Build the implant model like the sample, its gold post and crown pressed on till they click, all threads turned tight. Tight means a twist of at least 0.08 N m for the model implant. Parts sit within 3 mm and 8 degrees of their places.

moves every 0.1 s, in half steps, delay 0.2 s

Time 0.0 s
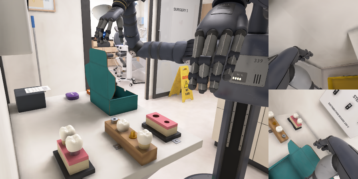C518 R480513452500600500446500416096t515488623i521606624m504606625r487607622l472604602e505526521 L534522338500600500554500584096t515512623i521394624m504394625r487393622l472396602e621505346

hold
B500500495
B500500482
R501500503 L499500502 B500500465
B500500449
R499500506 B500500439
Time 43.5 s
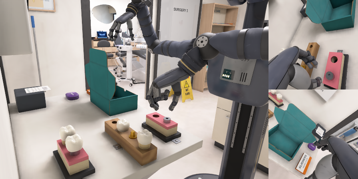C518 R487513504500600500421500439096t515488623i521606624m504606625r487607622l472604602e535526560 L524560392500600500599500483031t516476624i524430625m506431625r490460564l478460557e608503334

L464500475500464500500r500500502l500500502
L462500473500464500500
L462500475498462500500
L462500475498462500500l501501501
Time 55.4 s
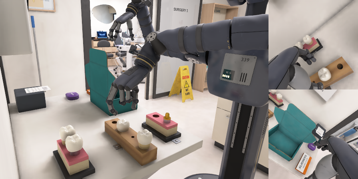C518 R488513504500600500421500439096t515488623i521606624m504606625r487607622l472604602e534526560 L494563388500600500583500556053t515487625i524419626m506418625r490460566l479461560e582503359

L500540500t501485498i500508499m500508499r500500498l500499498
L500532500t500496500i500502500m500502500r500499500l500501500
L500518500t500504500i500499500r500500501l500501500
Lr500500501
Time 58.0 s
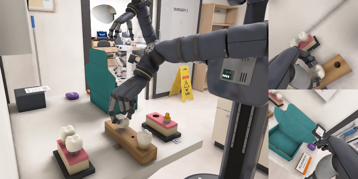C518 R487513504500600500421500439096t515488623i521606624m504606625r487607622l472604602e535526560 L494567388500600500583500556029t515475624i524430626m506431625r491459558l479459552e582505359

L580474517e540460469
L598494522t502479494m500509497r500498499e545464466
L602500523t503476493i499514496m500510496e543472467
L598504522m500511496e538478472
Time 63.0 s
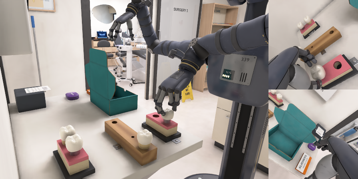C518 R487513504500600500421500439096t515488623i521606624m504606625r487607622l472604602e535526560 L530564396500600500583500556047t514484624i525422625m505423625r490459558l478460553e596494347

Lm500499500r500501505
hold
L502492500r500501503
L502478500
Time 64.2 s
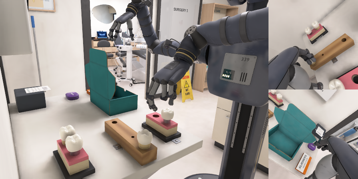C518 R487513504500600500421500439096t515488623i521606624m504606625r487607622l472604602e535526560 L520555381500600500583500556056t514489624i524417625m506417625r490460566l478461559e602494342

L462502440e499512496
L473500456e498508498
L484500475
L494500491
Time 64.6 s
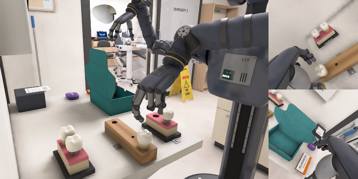C518 R487513504500600500421500439096t515488623i521606624m504606625r487607622l472604602e535526560 L511556367500600500583500556056t514489624i524417625m506417625r490460566l478461559e602497340

hold
hold
hold
L500518500t501497500i500501500m500501500
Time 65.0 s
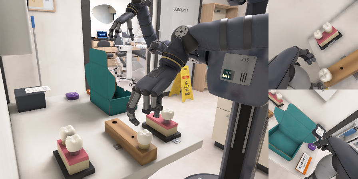C518 R487513504500600500421500439096t515488623i521606624m504606625r487607622l472604602e534526560 L510556365500600500583500556056t514489624i524417625m506417625r490460566l478461559e602498340

L500534500t501491500i500504500m500504500r500500498l501499499
L500542500t500498500i500501500m500501500r499500500l501500500
L500542500t500492499i500504500m500504499r500500499l501500499
L500538502t500502500i500502500m500502500r500500501l500500501
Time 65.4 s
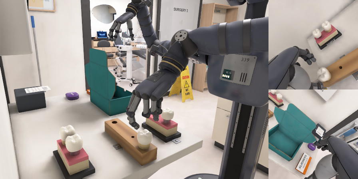C518 R487513504500600500421500439096t515488623i521606624m504606625r487607622l472604602e534526560 L509561365500600500583500556050t515484624i524419625m506419625r490460565l479461559e601500340

L500530500t500494500i500504500m500504500r500500499l500499500
L502518500t500503500i500501500m500501500r500500501l500500501
hold
Lt500504500i500499500m500499500
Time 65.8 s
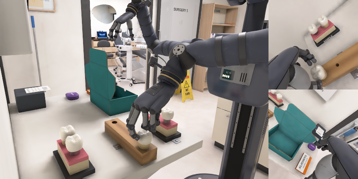C518 R487513504500600500421500439096t515488623i521606624m504606625r487607622l472604602e534526560 L509568365500600500583500556046t515482624i524422625m506422625r490460566l479461559e600504339

Lt500496500i500504500m500504500
Lt500496500i500505500
Lt500495500m500504500
Lt500496500i500505500m500504500
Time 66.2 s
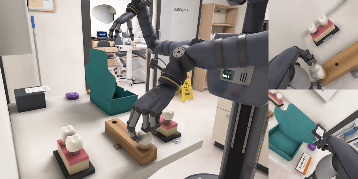C518 R487513504500600500421500439096t515488623i521606624m504606625r487607622l472604602e534526560 L510568365500600500583500556043t515482624i524424625m506424625r490460566l479461560e600504339

Li500505500m500504500
Lt500497500i500505500m500504500
Lt500497500i500505500m500504500
Lt500501500i500499500m500504500
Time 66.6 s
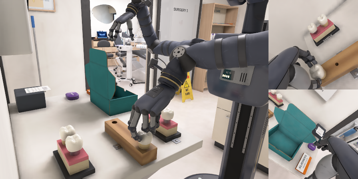C518 R487513504500600500421500439096t515488623i521606624m504606625r487607622l472604602e534526560 L510568365500600500583500556033t515478624i524430625m506429625r490460566l479461560e600504339

Li500499500m500504500
L500500500t500496499i500503499m500501499
Lt501488498i499508499m500504499r500500497l500499498
Ll501500497
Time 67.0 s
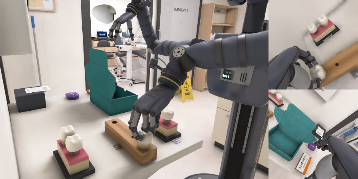C518 R487513504500600500421500439096t515488623i521606624m504606625r487607622l472604602e534526560 L509568365500600500583500556033t515479624i524430626m506432625r490460566l479461560e600504339

Lt501490499i499506499m500504499r500500497
Lt501489498i499507498m500505498r500500497l501499497
Lt501487497i499508498m500506498r500500497l501500497
hold
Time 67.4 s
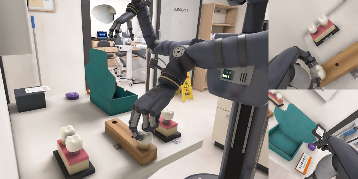C518 R487513504500600500421500439096t515488623i521606624m504606625r487607622l472604602e534526560 L509568365500600500583500556029t515476624i524432626m506432625r490460563l479461557e600504339

Lt501485497i499509498m500507498r500500497l500500498
L500498500t501484497l500500498
L500482500t501484496m500508497r500499497l500500498
L500464500i499510497l500499498e505476505
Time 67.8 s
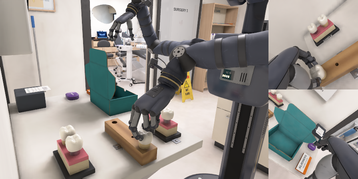C518 R487513504500600500421500439096t515488623i521606624m504606625r487607622l472604602e534526560 L509568365500600500583500556029t515476624i524432626m506433625r490460560l479460554e600504339

L500446498t502483495
L501436504t502482495m499509497r499499499
L502434525t502480494i498511497l500499499
L501444551r500499499
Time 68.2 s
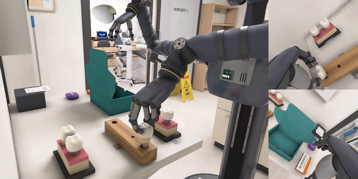C518 R487513504500600500421500439096t515488623i521606624m504606625r487607622l472604602e534526560 L509560365500600500583500556028t515476624i524433625m507433625r490459557l479459552e601499340

L501466582r500499499e473470538
L502490600t502480495e463476546
L501502606e458484551
L507504605e460486552
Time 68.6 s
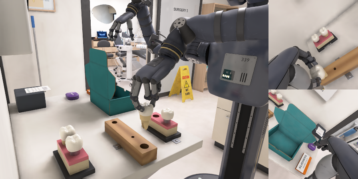C518 R487513504500600500421500439096t515488623i521606624m504606625r487607622l472604602e535526560 L510550378500600500583500556028t515476624i524433625m506433625r490458556l478459551e596493347

L527502597e472484544
L547502586e486482532
L555504565e496484520
L551508542
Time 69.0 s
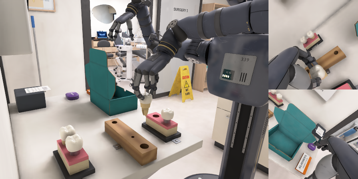C518 R487513504500600500421500439096t515488623i521606624m504606625r487607622l472604602e535526560 L512551398500600500583500556028t515476624i524433625m506433625r490458556l478459551e591490355

L533520520
L513528506
L502522500
L500508500
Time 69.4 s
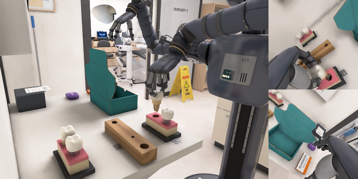C518 R488513504500600500421500439096t515488623i521606624m504606625r487607622l472604602e534526560 L523554408499600500583501556028t515476624i524433625m506433625r490458556l478459551e590489357

hold
hold
hold
L500508502497500504500
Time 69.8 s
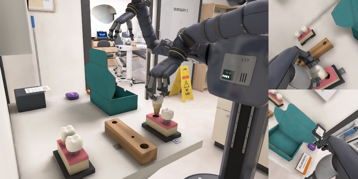C518 R487513504500600500421500439096t515488623i521606624m504606625r487607622l472604602e534526560 L523556408500600500583500556028t515476624i524433625m506433625r490458556l478459551e590489357

L501516504495500507500
L503520505494500509500
L504520503494500509500
L506520501494500509500
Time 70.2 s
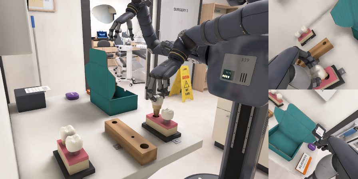C518 R487513504500600500421500439096t515488623i521606624m504606625r487607622l472604602e534526560 L523558408496600498583504556028t515476624i524433625m506433625r490458556l478459551e589490358

L504516501494500509500
L502510502
L502506500
L504506501
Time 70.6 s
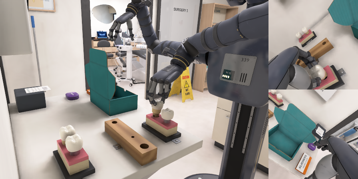C518 R487513504500600500421500439096t515488623i521606624m504606625r487607622l472604602e534526560 L523562409490599494582512555028t515476624i524433625m506433625r490458556l478459551e587491360

L504504501
L500504500501500496500e499496504
L498504500503500492500
L494506497508500491500
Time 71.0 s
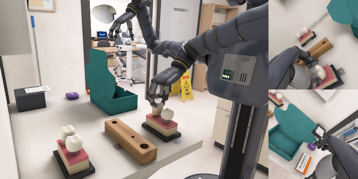C518 R487513504500600500421500439096t515488623i521606624m504606625r487607622l472604602e534526560 L523563409490599494582512556028t515476624i524433625m506433625r490458556l478459551e587491360

L493506495510500490500
L493506495508500489500
L495504495505500493500
hold
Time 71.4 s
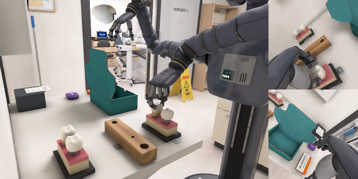C518 R487513504500600500421500439096t515488623i521606624m504606625r487607622l472604602e534526560 L522565408497600499583503556028t515476624i524433625m506433625r490458556l478459551e587493358

hold
hold
Lt500490498i499506499m500504499
Lt500499500i500501500m500501500
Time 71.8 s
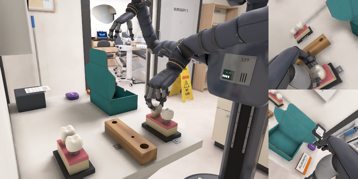C518 R487513504500600500421500439096t515488623i521606624m504606625r487607622l472604602e534526560 L522565408499600501583500556028t515476624i524433625m506433625r490458556l478459551e587493358

Lt500502500i500499500m500498500
Lt500503500i500497500m500497500
Lt500503500i500496500m500496500
Lt500507500i500491500m500492500r500501502l500501501
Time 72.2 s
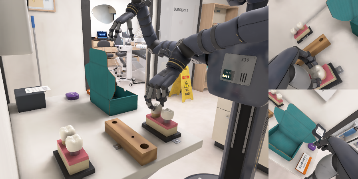C518 R487513504500600500421500439096t515488623i521606624m504606625r487607622l472604602e534526560 L522565408499600501583500556032t515478624i524431626m506431625r490458556l478459551e587493358

Lt500510500i500488500m500488500r500503503l501503503
Lr500501506l500502505
Lr500501504
Lm501498500r500500503l500500502
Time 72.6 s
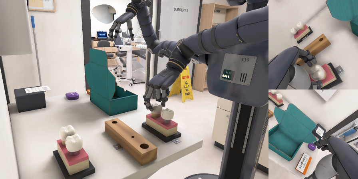C518 R487513504500600500421500439096t515488623i521606624m504606625r487607622l472604602e534526560 L522565408499600500583500556052t515487625i524419626m506420625r490460560l479461554e587493358

Lr500500502l500499503
Lr500500502
L500498500r500500502
Lr500500502l501500501
L500490500r500500502
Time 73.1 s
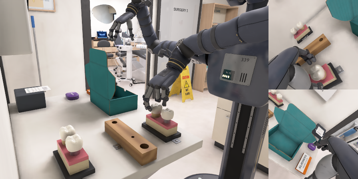C518 R487513504500600500421500439096t515488623i521606624m504606625r487607622l472604602e534526560 L522565408499600500583500556056t515489624i524418626m507418625r490460563l478460558e587493358

L500474500
L502452498l500501501
L505430497
L518420493t500502500i500497500m500497500e531456496
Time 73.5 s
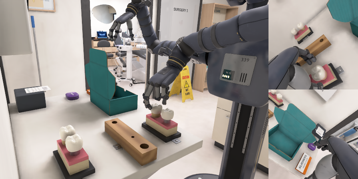C518 R487513504500600500421500439096t515488623i521606624m504606625r487607622l472604602e534526560 L522563408499600500583500556056t515489624i524418626m507418625r490460565l479460559e588492358

L537418487
L555428480t500505500i500495500m500494500
L562440473
L558456474t500505500i500496500m500496500
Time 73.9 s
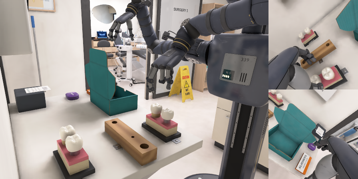C518 R487513504500600500421500439096t515488623i521606624m504606625r487607622l472604602e534526560 L527544406499600500583501556060t515490624i524415626m507415625r490460566l478461559e598482354

L544470482
L526482491498500498500
L509492498
hold
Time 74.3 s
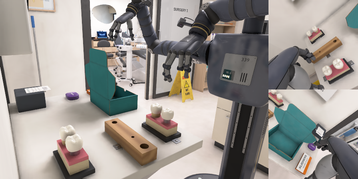C518 R488513504500600500421500439096t515488623i521606624m504606625r487607622l472604602e534526560 L538536401499600500583501556069t514495624i524411626m507411625r490460566l478461559e606479349

hold
hold
hold
hold
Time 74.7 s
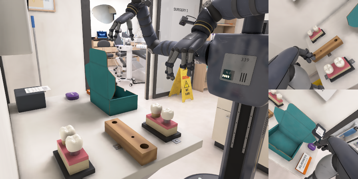C518 R487513504500600500421500439096t515488623i521606624m504606625r487607622l472604602e534526560 L539535401500600500583500556070t514496624i524411626m507411625r490460566l478461559e606479349

hold
hold
hold
hold
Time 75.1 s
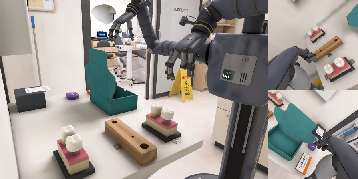C518 R487513504500600500421500439096t515488623i521606624m504606625r487607622l472604602e534526560 L539535401500600500583500556070t514496624i524411626m507411625r490460566l478461559e606479349

hold
hold
hold
hold
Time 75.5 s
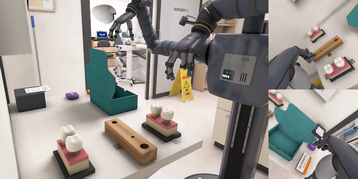C518 R487513504500600500421500439096t515488623i521606624m504606625r487607622l472604602e534526560 L539535401500600500583500556070t514496624i524411626m507411625r490460566l478461559e606479349

done
